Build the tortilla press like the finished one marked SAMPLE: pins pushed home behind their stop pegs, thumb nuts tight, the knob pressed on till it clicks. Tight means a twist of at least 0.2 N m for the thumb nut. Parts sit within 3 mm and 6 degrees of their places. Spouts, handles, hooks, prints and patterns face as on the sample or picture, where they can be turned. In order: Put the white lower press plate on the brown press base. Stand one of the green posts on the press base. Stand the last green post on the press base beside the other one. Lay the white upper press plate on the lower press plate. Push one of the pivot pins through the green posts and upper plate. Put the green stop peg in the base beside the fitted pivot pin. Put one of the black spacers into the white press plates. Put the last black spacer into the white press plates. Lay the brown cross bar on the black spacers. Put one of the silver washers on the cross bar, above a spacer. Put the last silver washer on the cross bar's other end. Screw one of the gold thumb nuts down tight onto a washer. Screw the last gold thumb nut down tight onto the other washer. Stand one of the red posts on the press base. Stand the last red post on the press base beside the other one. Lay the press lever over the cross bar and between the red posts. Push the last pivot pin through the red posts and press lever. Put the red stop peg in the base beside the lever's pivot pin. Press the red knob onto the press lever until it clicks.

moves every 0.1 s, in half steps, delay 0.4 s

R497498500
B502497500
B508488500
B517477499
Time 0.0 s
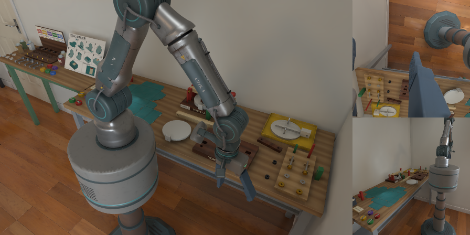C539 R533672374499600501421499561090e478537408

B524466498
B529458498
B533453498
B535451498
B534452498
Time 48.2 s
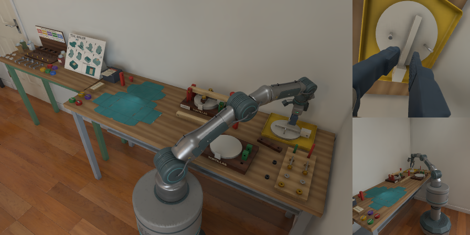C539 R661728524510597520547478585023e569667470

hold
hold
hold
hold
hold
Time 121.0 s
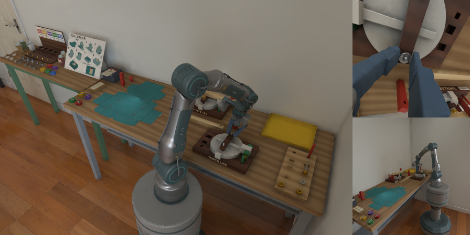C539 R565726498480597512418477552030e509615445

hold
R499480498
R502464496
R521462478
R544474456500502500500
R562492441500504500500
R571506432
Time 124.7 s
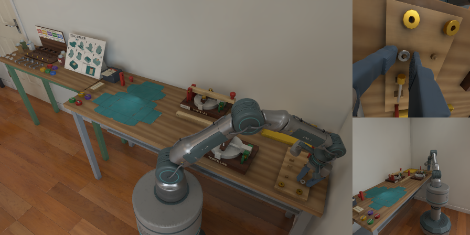C539 R638742432483598513423478560028e560643427

R497496500499500499491
hold
hold
hold
hold
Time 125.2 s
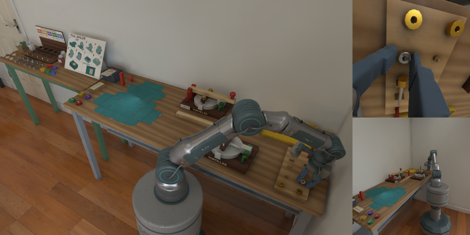C539 R638743431483598513423479560028e561643427

R497498500500500500497
R497498500500500500497
R497498500500500500497
R497498500501500499497
R497498500501500499497
R497498500500500500497
R497494500
R497480500
R494464500
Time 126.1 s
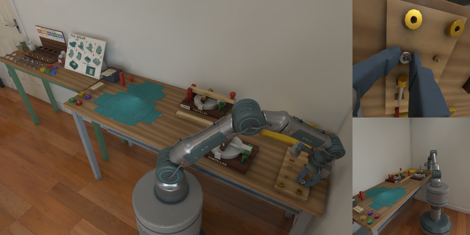C539 R638743431484598513423479560022e561643427

R486454505500502500500
R470452515
R443460531500502500500
R421470545500504500500
R408476552500506500500
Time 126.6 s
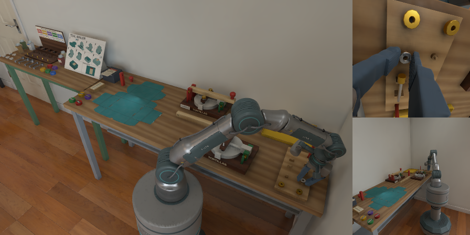C539 R638740432483598513423479560022e560642427

R404476552501506501500
R405476550501506501500
R407476552501504501500
R407476554501504501500
R406476553501506501500
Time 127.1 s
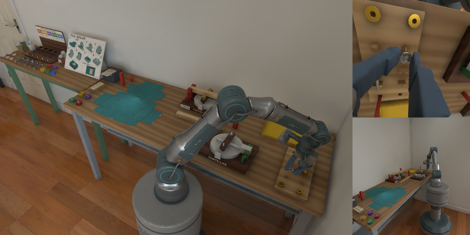C539 R622731441484598513425479563022e545629431

R407476551501506501500
R406476551502506501500
R406476552500506503500
R407476553500504503500
R408476554502504501500
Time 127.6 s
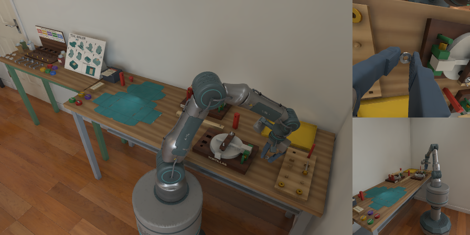C539 R594724456485598515428479567022e518616436

R406478553502506501500
R409484551502506501500
R416494547502504501500
R445512531
R474526515502502501500
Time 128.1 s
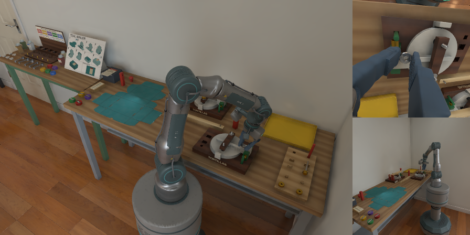C539 R572719469485598515432479570022e500613435

R494520505
hold
hold
R497498498
hold
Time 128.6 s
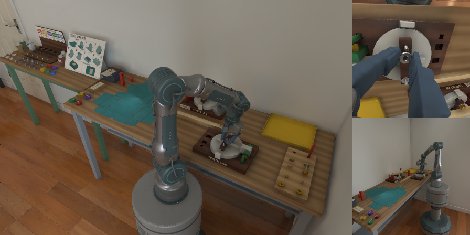C539 R554721479486598515434479572022e489612432

R495500497
R490502493502500501500
R489504492
R489502492
R493500495
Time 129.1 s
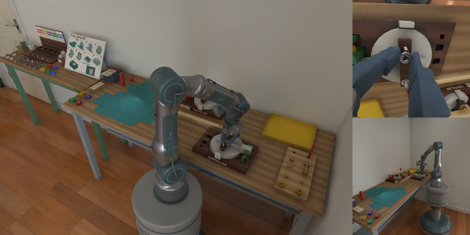C539 R554722479486598516434479572022e489612432

hold
R498498499502500501500
hold
hold
R498502499
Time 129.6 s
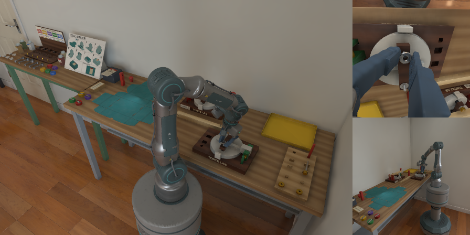C539 R552723477485597517435478572022e488612431

R498508499
R498512499
R498512499500502497500
R498506499
hold
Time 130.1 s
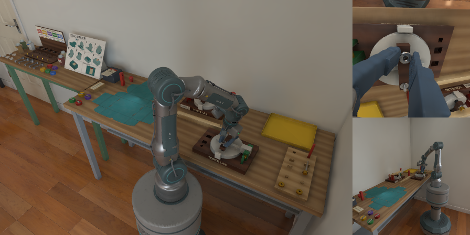C539 R552723477484597517435477572022e488612431

hold
R498498499500500500510
hold
R497498501500500500506
hold
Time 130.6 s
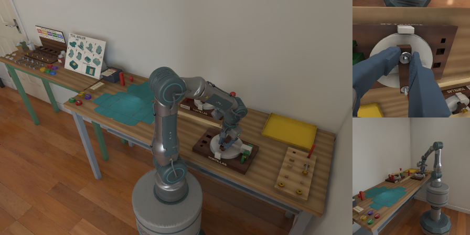C539 R552726477486597517435478573022e489612432

R497498501
hold
hold
hold
R498480499
R503464495500498500505
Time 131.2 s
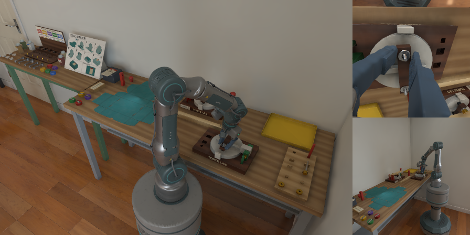C539 R552726478486597517435478573028e489612432

R524464475500494500500
R548478456500490500500
R568498440498486499500
R575512434498484499500
R578518432497482497500
R578520430497482497500
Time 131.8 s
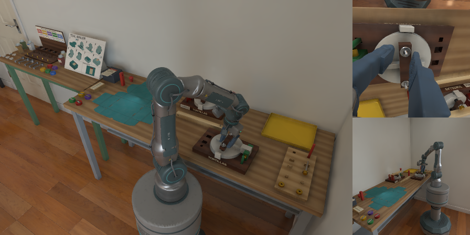C539 R554720476485597517434478571033e488612431

R578520430497484497500
R579520429497484497500
R580520430496484496500
R579520432496484496500
R577522433497482497500
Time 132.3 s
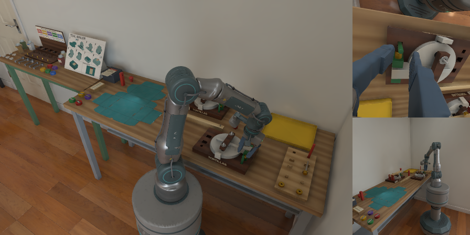C539 R574723459484598514423478561033e504613434

R577524433498482497500
R574526435498484497500
R566528441498486497500
R546530460498490497500
R524528479
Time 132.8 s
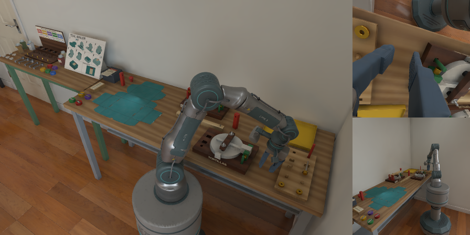C539 R599730438483598510414480547033e529620431

R508516493496498498500
hold
R498498501
R497498499
R497500499502498499500
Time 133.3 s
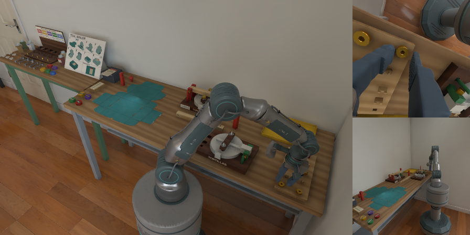C539 R612738427484598508410482539033e540626427

R496504500502492499500
R493508499500486500500
R493514499500486500500
R496516500500492500500
R499516498
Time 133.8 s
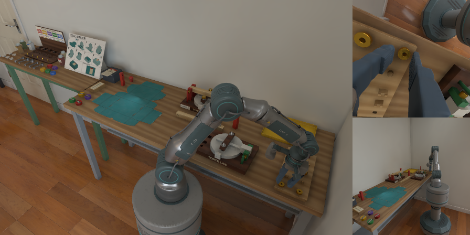C539 R612738427484598507409483538033e540626428

R502512499
R499506498
hold
hold
R498496501500498500467
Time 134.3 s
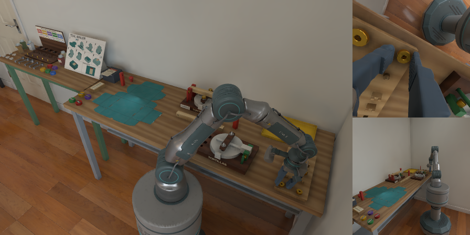C539 R612743427483598506406482530033e542628428

hold
hold
R496498500
hold
R497498499
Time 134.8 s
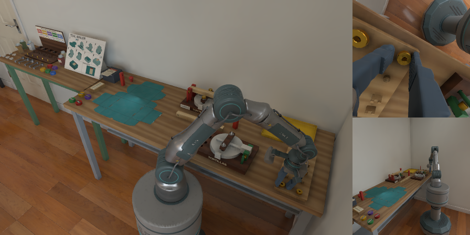C539 R612743427483598506406482529033e543628428

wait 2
R496482502
R492466506500496500500
R479462526499482498500
R463468547499468498500
R451466566500458500500
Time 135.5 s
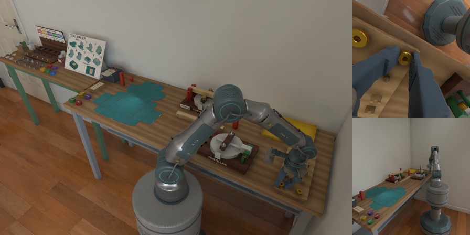C539 R612743427483598506406482530023e543628428

R445460573501452502500
R443456575500450502500
R444456575500448500500
R443456575502448500500
R443456574502450502500
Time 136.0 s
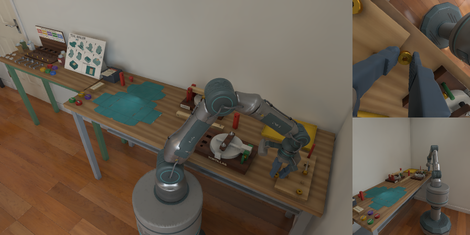C539 R603734438483599501402483504023e531621434

R445458576502450502500
R444462577500448500500
R442470580500448500500
R439476581502448501500
R440484583502446501500
